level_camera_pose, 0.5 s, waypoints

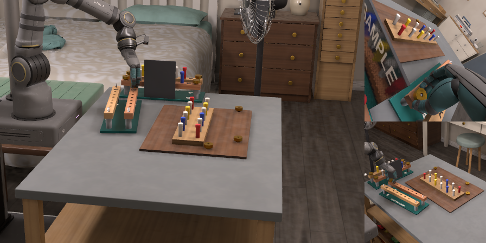R -150 584 1975, 0 100 1, 27 1 -96, 26, tips 12 19 105, 18 57 105, 4 58 105. Base. Camera 662, 1 34 94, 100 -2 0
R462646744500600501527501404026t500500500i500500500m500500500 B500500500

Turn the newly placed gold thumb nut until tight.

R462646744500600500599500488028t500500499i500501500m500501500
